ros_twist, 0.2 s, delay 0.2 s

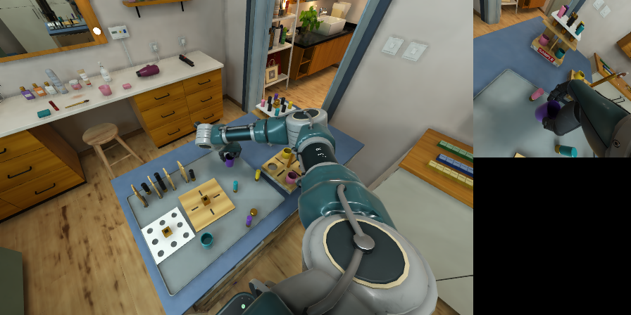R 582 -369 104, 1 0 -100, -3 -100 0, 35, tips 15 22 124, 24 72 125, 6 74 125, -10 40 58, -21 40 53. Base. Head -39 48. Camera 159 -55 716, 50 -42 -76, -63 -78 2

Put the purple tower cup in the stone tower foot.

twist: {linear: {x: -0.149, y: -0.185, z: 0.014}, angular: {x: -0.04, y: 0.01, z: 0.00}}
gripper: {position: 0.021}
thumb: {thumb_x: -0.002, thumb_y: -0.034, thumb_z: 0.009}
index: {index_x: 0.001, index_y: 0.021, index_z: 0.005}
middle: {middle_x: 0.000, middle_y: 0.015, middle_z: 0.005}
ring: {ring_x: 0.003, ring_y: 0.004, ring_z: -0.005}
little: {little_x: -0.002, little_y: 0.005, little_z: -0.004}
cmd_vel: {linear: {x: 0.000, y: 0.000}, angular: {z: 0.00}}
head: {pan: 0.00, tilt: 0.00}
